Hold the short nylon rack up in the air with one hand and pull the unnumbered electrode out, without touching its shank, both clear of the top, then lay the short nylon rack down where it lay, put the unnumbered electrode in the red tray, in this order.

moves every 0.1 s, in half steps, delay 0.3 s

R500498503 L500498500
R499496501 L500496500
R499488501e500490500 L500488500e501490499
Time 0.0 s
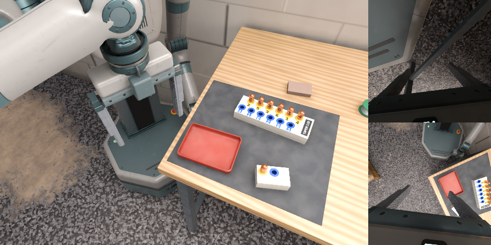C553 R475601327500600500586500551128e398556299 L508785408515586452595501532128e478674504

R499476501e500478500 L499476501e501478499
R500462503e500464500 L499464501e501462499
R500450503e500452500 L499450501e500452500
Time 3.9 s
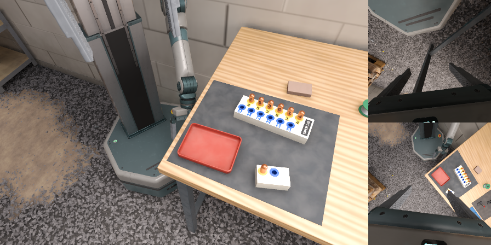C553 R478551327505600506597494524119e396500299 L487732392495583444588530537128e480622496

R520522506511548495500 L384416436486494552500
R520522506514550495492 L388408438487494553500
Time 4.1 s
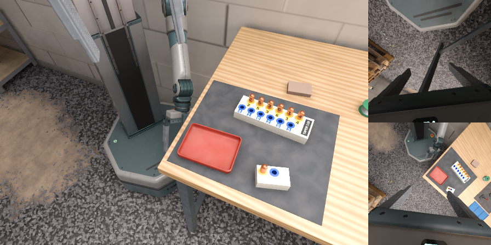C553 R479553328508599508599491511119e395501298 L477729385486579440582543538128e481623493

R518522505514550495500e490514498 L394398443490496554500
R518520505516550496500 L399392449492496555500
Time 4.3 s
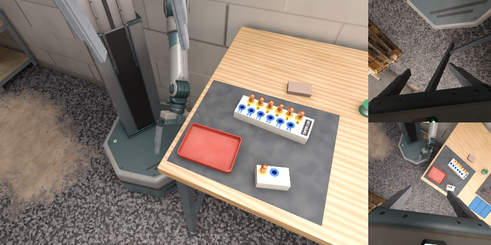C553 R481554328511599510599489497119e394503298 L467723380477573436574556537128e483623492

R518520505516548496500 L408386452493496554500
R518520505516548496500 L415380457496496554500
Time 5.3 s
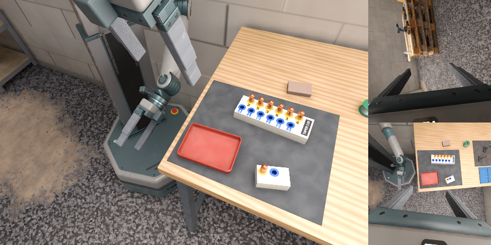C553 R488563329524595519575494435110e390510297 L436679362442542430516590541128e486624489

R517518503521546499500 L548380496526482542500
R516518502521548499491 L564386495527480540500
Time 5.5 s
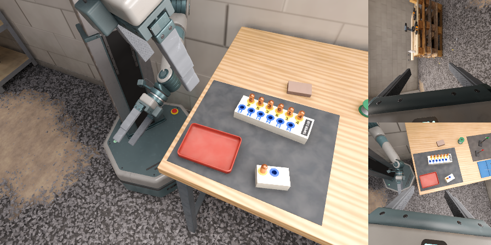C553 R490565329527594521566497425102e390512297 L436669361439538431503589546128e484624490

R516518502521548499500e489516500 L578396492529478539500e497500503
R516518502521546502500 L591404488529474536500e490502493
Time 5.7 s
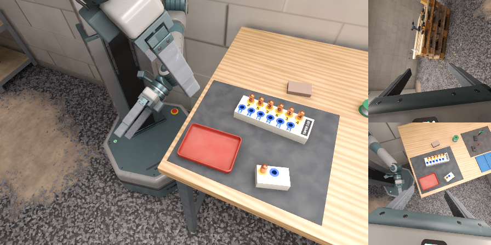C553 R491567329530593522556502417102e389514297 L438659361437535430491585551125e483623492

R516518502521546502500 L604414484529472533500e493504481
R516516502523544501500 L614420477529470533500e499508470
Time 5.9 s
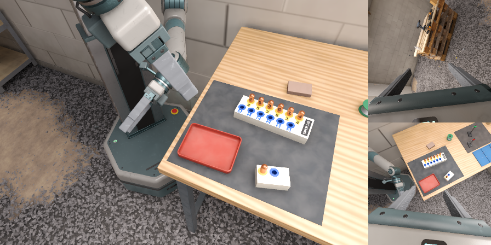C553 R492568329533591524545507411093e388515297 L443650360437533430479579557125e481623493

R516516502524546502500 L622430472529470533500e510510458
R514516503524544502500 L630438465527468532500
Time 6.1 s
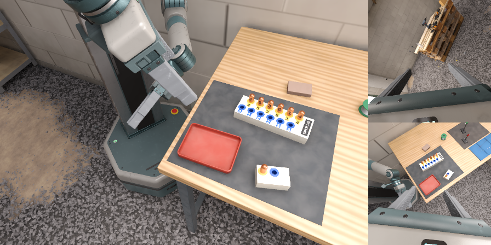C553 R493570329535590525533513407093e387516297 L450643359439533428467572561125e481623493

R516518502524544502500 L635446460526466530500
R514518500524544502491 L641456457528466529500
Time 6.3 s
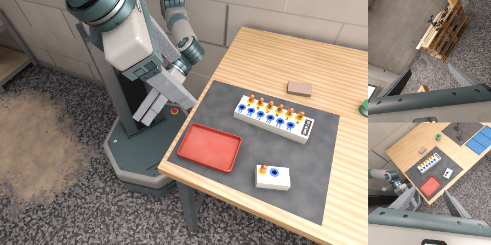C553 R495571329538589526522518404093e386518297 L459637358442534426456563564125e480623491

R513516502525544503500 L644464454526464528500
R511516500525544503500 L647472451526462528500
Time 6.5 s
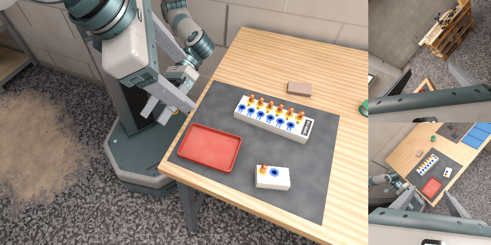C553 R496573329540587527510525404093e386519297 L469632355445535424445554564125e482624488

R511516500525544503500 L650482452526460525500
R513516499527544502500 L651488450525460523500
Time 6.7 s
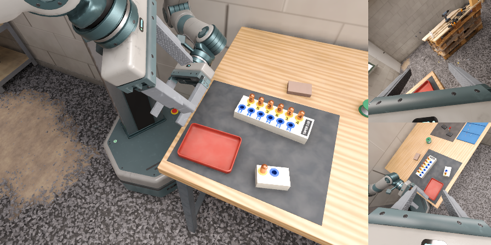C553 R497574329543586528498532405084e385521297 L480629352449536422436544562125e484625483

R513514502528544504500 L654496450525458523500
R511516500528542504500 L654504450525458520500
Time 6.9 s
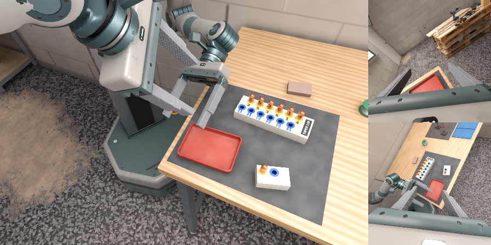C553 R498576328545585528486538409084e384522297 L492627348455538420426535558125e487626477

R511514500528542504500 L653512452525456520500
R510516499528542504497 L651518453525456518500
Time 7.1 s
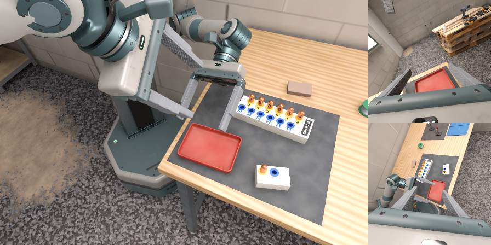C553 R499577328548583529475544414084e383524297 L504626344460541418419526552125e490627471

R510514499528542504500e491516503 L647522457525456515500
R508516500530542505496e491516503 L637526461524458513500
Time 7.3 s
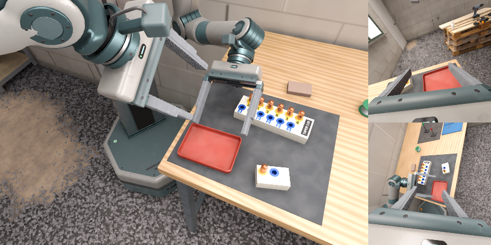C553 R500578328550581530465551421084e382526297 L516627340467544417412517544125e494627465

R508514500528540504500e491514503 L614524469521464510500
R508514500528538504500 L587520478515472507500
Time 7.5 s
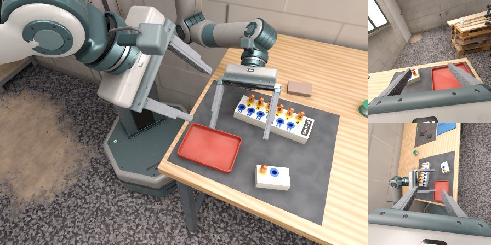C553 R501580328553579530456556430081e381527297 L528628336474549416407510534125e498627458

R507510502523530503500 L554512487510482504500
R506506500517524503500
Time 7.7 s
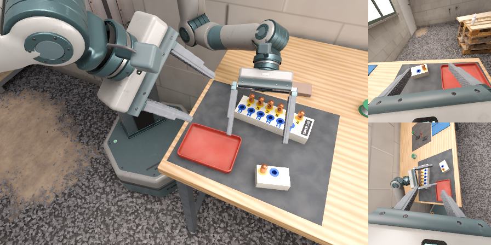C553 R501581327555578530448560440077e380528297 L539630333482553417403504524125e501625452

R504502502510514502500
R501502501
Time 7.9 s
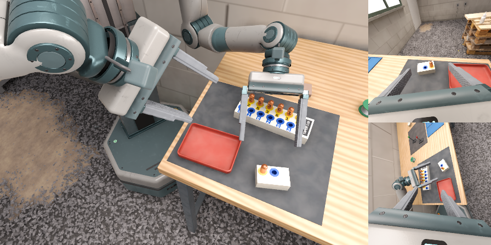C553 R502582327557576530441564450077e379530298 L546632331486556418401501517125e503624448

R500500503
R500500503500502500500
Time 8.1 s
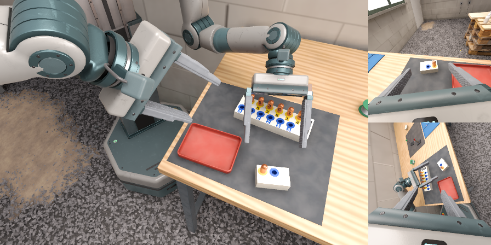C553 R503583327559575530438566457077e379531298 L548633330488557419401500515125e504624446

R500498503
hold
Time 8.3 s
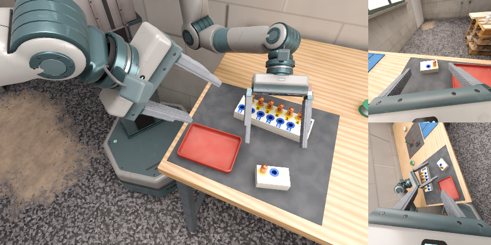C553 R503583327559575530437566459077e379531298 L548633330488557419401500514125e504624446

hold
hold
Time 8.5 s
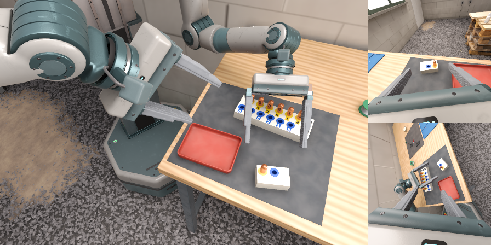C553 R503583327559575530437566460077e379531298 L548633330488557419401500514125e504624446

hold
hold
R498496504 L500496503
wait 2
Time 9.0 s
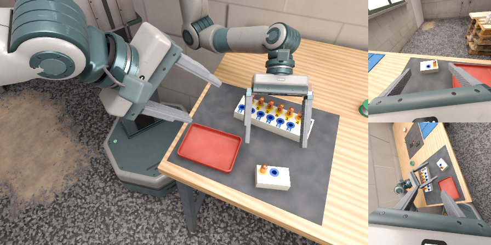C553 R503583327559575530437566460077e378531298 L548633330488557419401500514125e504624446

L500498503
hold
hold
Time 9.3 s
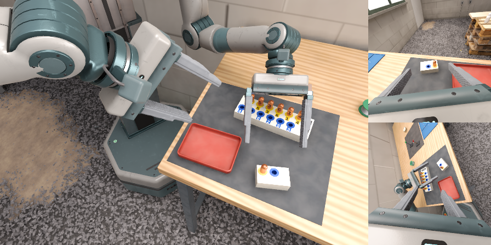C553 R503583327559575530437566460077e378531298 L548633330488557419401500514125e504624446

L499512493500500500492
L499528482500502500485
L499548467
L500562456
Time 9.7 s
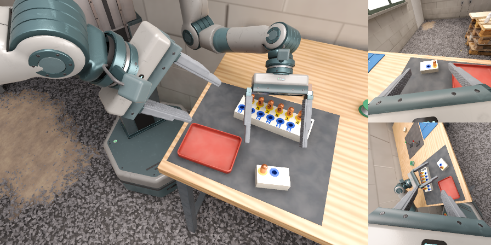C553 R503583327559575530437566460077e378531298 L548633330488557419401500514125e504624446

L500566450
L498564449500500500496
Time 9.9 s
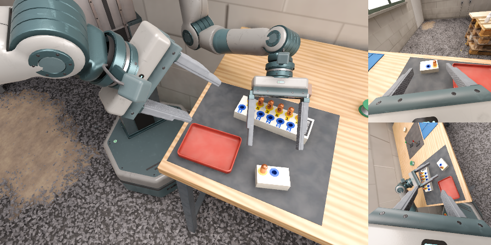C553 R503583327559575530437566460077e378531298 L548635329488557419401500515110e504624446

L495552457
L494538467
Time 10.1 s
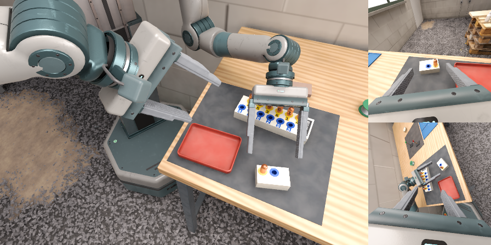C553 R503583327559575530437566460077e378531298 L548640325487557419401500515110e504624444

L495522480
hold
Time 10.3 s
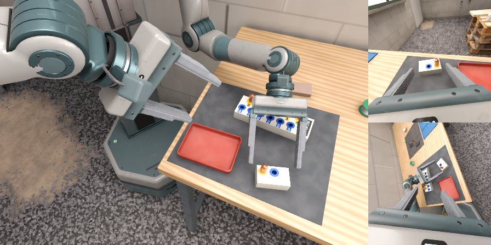C553 R503583327559575530437566460077e378531298 L548645321487557419401500515106e504623441

hold
L501500501500500500460
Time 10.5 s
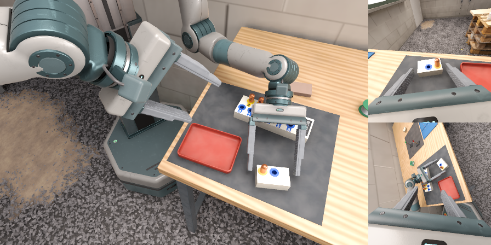C553 R503583327559575530437566460077e378531298 L547649318487557419401500516106e503623439

L501498501500500500460
L501498501500500500460
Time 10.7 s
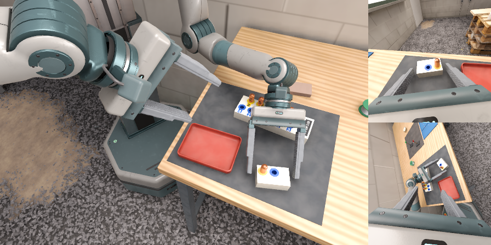C553 R503583327559575530437566460077e378531298 L547649317487557419401500515106e503623438

L501498501500500500490
L501498501500500500490
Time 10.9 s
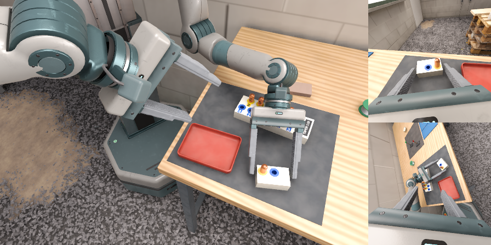C553 R503583327559575530437566460077e378531298 L547650317487557419401500515081e503623438

L501498501499500499490
hold
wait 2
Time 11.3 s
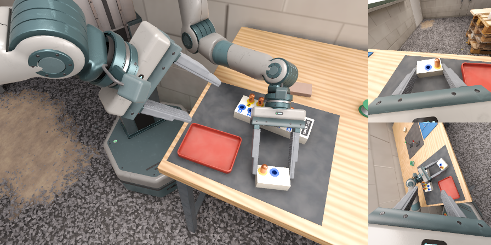C553 R503583327559575530437566460077e378531298 L547650317487557419401500516080e503622438

L500498503500500500500
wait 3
L500476503
L500448503500500497500
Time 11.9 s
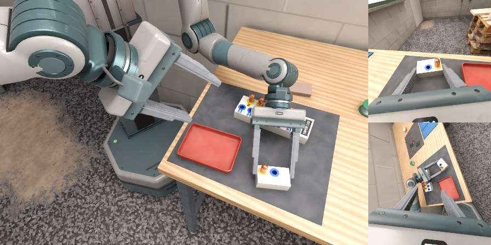C553 R503583327559575530437566460077e378531298 L547650317487557419401500516080e503623438

L497412506499502493500
R500498503 L491388511498504486500
L485394519496510473500
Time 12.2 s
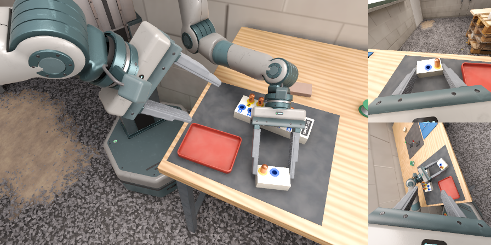C553 R503583327559575530437566460077e378531298 L547649317487558419401500516080e503623438

L479412528495512463500
L477434531494514456500
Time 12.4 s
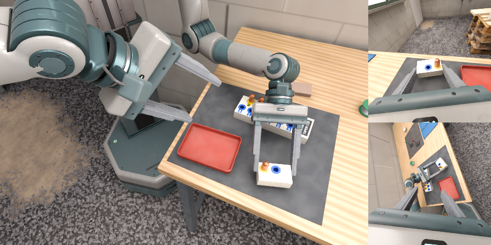C553 R503583327559575530437566460077e378531298 L547644317488558419401501516080e503622438

L477444533494514453500
L475450532494516453500e506512541
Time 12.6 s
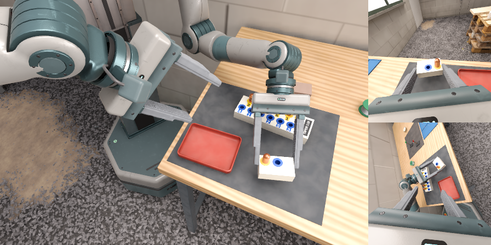C553 R503583327559575530437566460077e378531298 L546635318490558419402507517080e504622437

R501500504500500500493 L474452533496516452500e510510543
R510512507 L474454533496516452500
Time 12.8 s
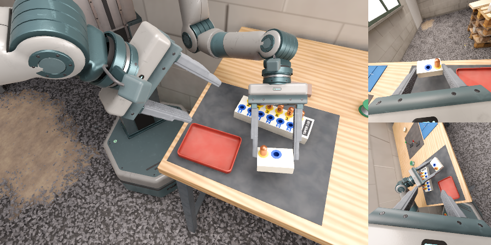C553 R503583327559575530437566460077e378531298 L545629321494558419404518521080e503623440

R524526513500500500493 L475454535496516452500
R539548521 L477456533494516453500
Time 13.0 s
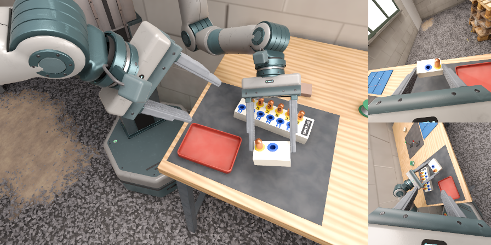C553 R503583327559575530437566460077e378531298 L543626323498558418408531524080e503624443

R552564528500500500492 L477458533494516453500
R557574531 L477460533496514455500
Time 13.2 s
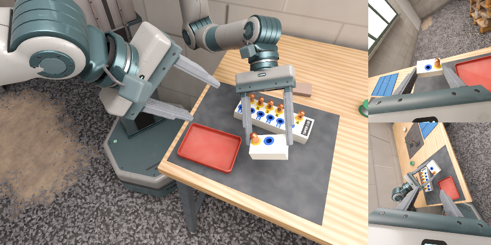C553 R503583327559575530437566460070e379531298 L541622326502557418414543527080e504625447

R557572531e564542506 L477464531495514457500
R547560527e555532506 L481470526497512465500
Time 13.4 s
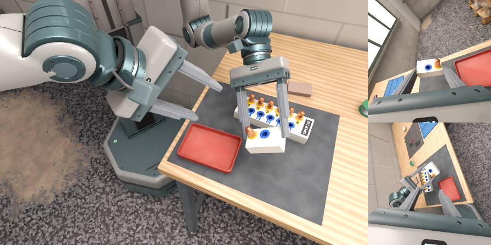C553 R505586329559575530437566460063e381533298 L539619328506556417422554530080e504625450

R535542519 L485476519496508473500
R521526513 L490484512498506483500
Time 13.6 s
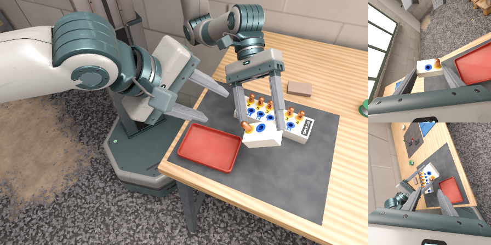C553 R510592331559575530437566460055e386537298 L537616331510554416430564533080e505626454

R510514507500500500497
L496496504499502496500
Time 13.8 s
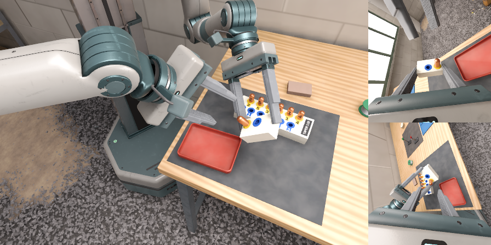C553 R514597333559575530437566460055e391539299 L535613333513552416439571535080e505626457

hold
R500498503
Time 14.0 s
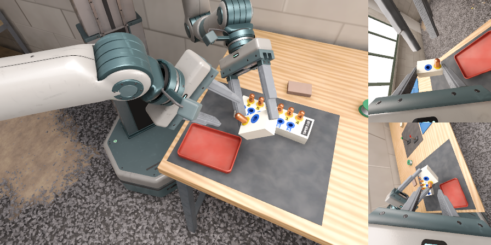C553 R516600334559575530437566460055e393541299 L535612334514551415444575535080e505626459

L500496503
hold
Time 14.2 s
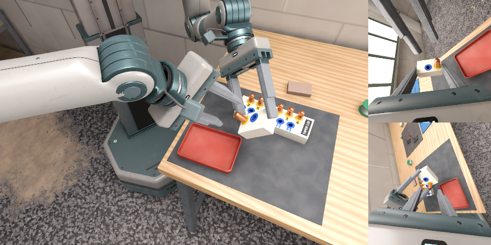C553 R517601334559575530436566460052e394541299 L534612334515550415446576536080e505626459

hold
hold
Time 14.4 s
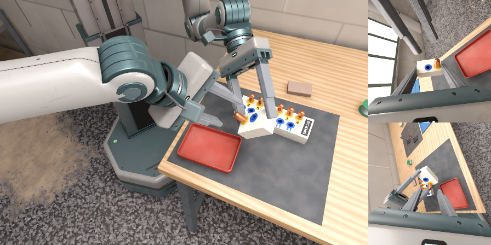C553 R517601334559575530436566460052e394541299 L534612334515550415446576535080e505626459

hold
R511514509499500499487
R524532513499500499484
R536548521
